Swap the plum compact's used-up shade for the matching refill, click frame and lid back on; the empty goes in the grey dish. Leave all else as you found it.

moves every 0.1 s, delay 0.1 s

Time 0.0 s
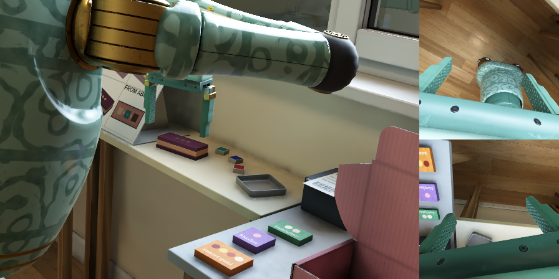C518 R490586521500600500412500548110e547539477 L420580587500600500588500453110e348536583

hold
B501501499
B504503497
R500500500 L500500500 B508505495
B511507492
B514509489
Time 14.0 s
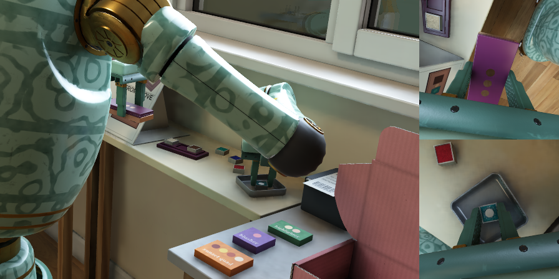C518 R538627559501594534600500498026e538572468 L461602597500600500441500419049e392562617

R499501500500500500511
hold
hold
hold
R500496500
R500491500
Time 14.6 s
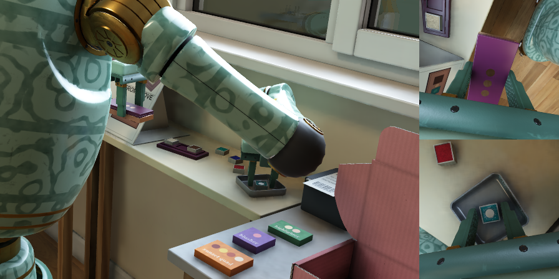C518 R538627560501594534600500498037e538572468 L461603597500600500441500419049e392562617

R498484503500501500503
R495478509501504500500e501499507
R489479520503508499500e499504516
R482487533505514498500e499504528
R478493544507518497500e499502538
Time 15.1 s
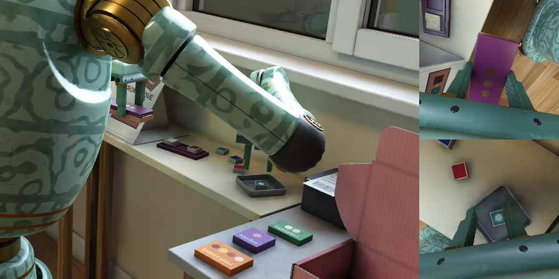C518 R534618568506592538599499485040e538572476 L461603597500600500441500419049e392562617

R475497549508519497500e502490546
R473498550508519497500e508470554
R474498549508520497500e507455562
R480499545507518497500e498459561
R485501542506513498500e488474552
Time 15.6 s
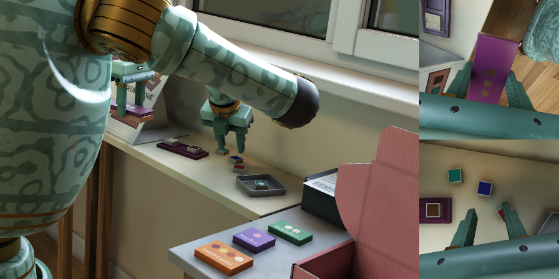C518 R520617594525586545588499452040e539557505 L461603597500600500441500419049e392562617

R489504537504508499500e483486542
R493507533e482490535
R496507527e485492527
R498505518e489495517
R499502510e494497509
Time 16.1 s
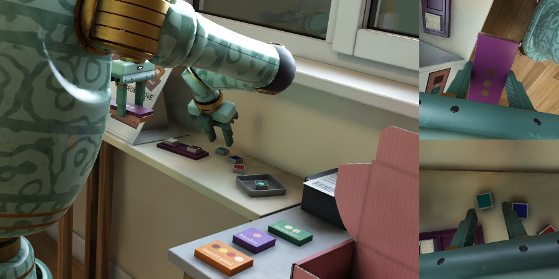C518 R516621610529584546584500446040e530552522 L461603597500600500441500419049e392562617

hold
hold
hold
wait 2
R501503502
R503507505500501500500e496500505
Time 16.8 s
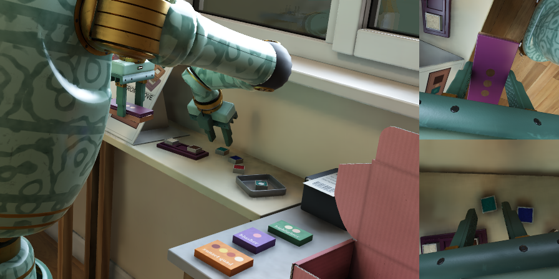C518 R516621611529584546585500447040e530552523 L461603597500600500441500419049e392562617

R504511508e493499508
R505513508e492503507
R503510506
R502506503
hold
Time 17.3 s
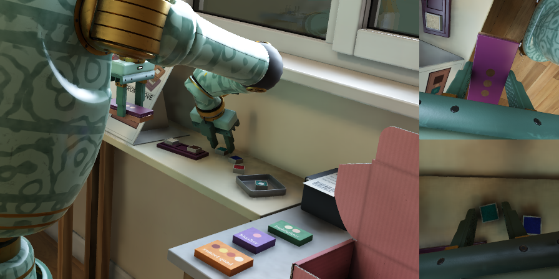C518 R518627615529584545584500446040e526554527 L461603597500600500441500419049e392562617

R500500500
R500499500500500500474
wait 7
R500499499
hold
hold
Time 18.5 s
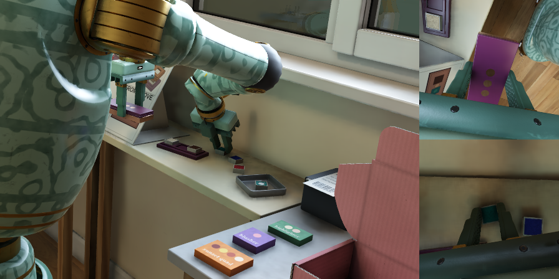C518 R519627615529584545584500446026e526554527 L461603597500600500441500419049e392562617

hold
R498496498
R496491497
R490484493
R483479489500499500500
R478477489500494500500
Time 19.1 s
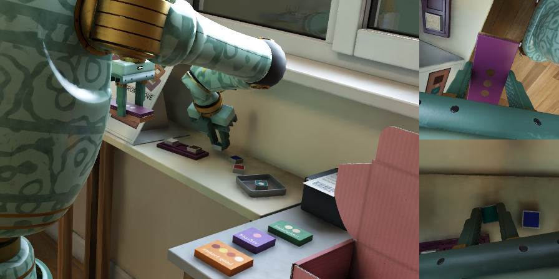C518 R515621612529584546584500446026e529550525 L461603597500600500441500419049e392562617

R475481491500487500500
R478488496500478500500
R482494501500471500500
R485497504500466500500
R485498504500465500500e507494493
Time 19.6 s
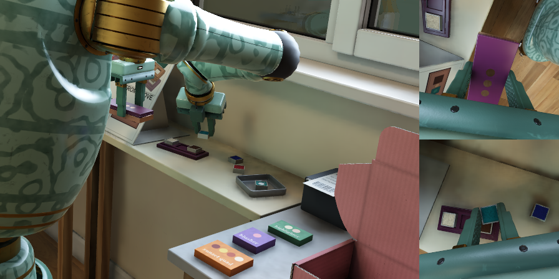C518 R504615611508584554599500486026e533546521 L461603597500600500441500419049e392562617

R486498503500465501500e505492496
R485498502500464501500
R486497502501464501500
R486498502501464501500
R486499501500465501500
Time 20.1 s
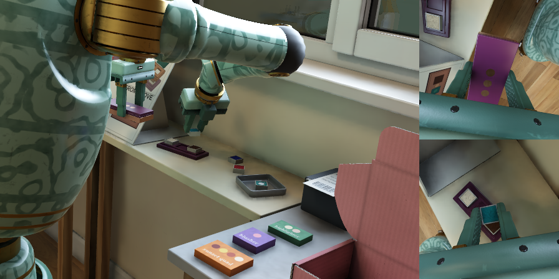C518 R497615612474584548587500548026e534544521 L461602597500600500441500419049e392562617

R486500500500467500500
R489504500501473500500
R492509500501481500500
R496511500501489500500
R499509499
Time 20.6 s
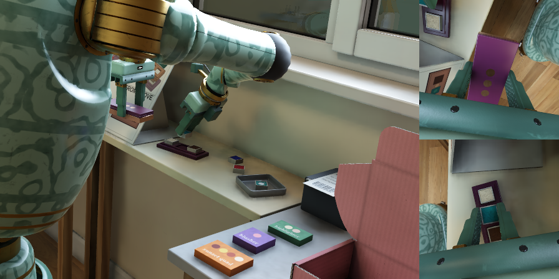C518 R492618612456584533561500579026e529548525 L461603597500600500441500419049e392562617

R500505499
R500502500
hold
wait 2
R500501499
R500504499
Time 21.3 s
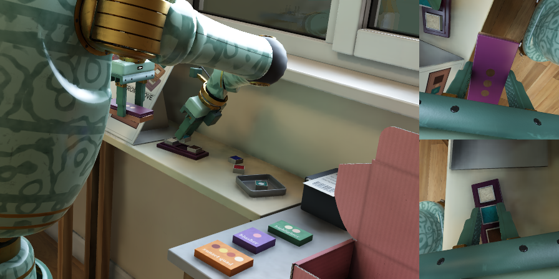C518 R492620612456584533559500581026e528550526 L461603597500600500441500419049e392562617

R499507499
R499508500
R500509500500499500500
R500508500
R499505499
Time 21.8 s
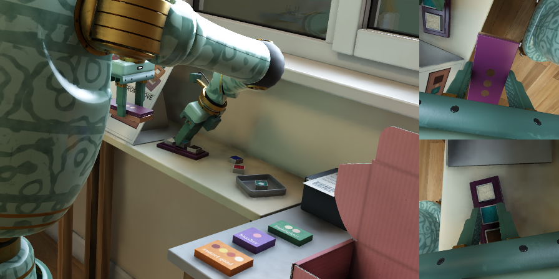C518 R492624612456584532559500581026e526553527 L461603597500600500441500419049e392562617

R499504499
hold
hold
R500500500
R500499500500500500511
hold
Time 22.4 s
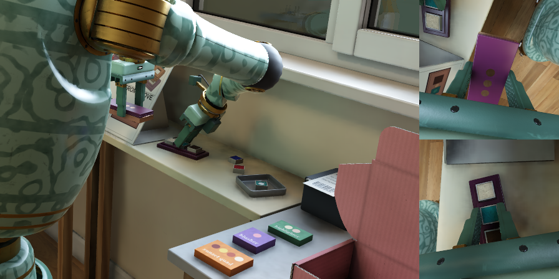C518 R492625612456584532559500581035e526553527 L461603597500600500441500419049e392562617

hold
R499498499
hold
R500496500
R501492499500501500533
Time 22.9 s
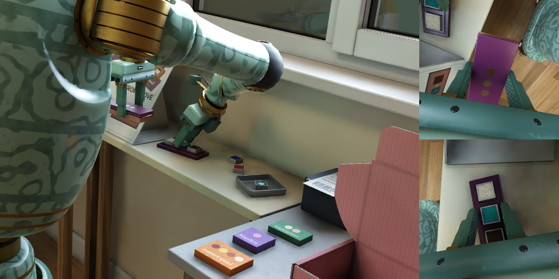C518 R492624612456584532559500581037e526553527 L461603597500600500441500419049e392562617

R506487494501502501500
R514485488502504503500
R524489481505506506500
R531495475508507509500
R533502472510506512500 L505502499
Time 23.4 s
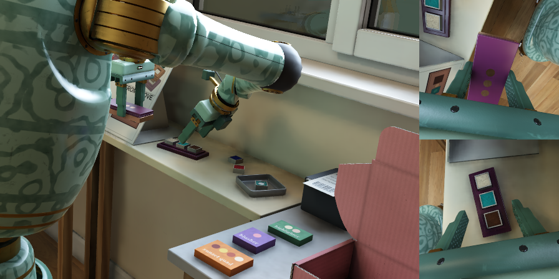C518 R501619604452577542566500576070e536553513 L461603597500600500441500419049e392562617

R532506473512503513500 L511505498
R525506479510501511500 L522510497
R515504487507501507500 L531514497e527514483
R507502494504501504500 L537518497
L539519497
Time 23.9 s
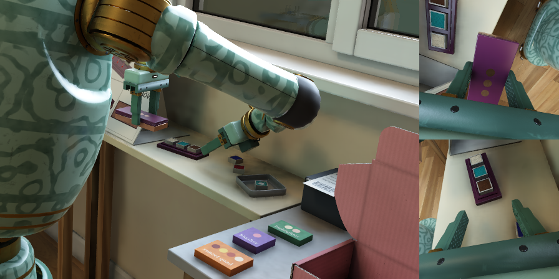C518 R512621595443562554568500573070e540562498 L474609596499600499441499419049e404567610

L535517499
L530515501
L520511503
L511507503
hold
